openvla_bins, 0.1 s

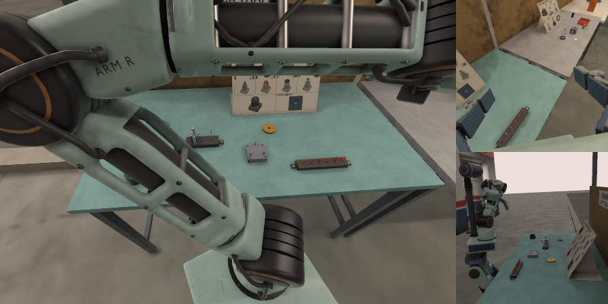R 387 -139 372, 70 -11 70, 68 38 -62, 138. Camera 623, 0 -63 -78

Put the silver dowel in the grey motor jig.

128 125 138 125 118 117 255
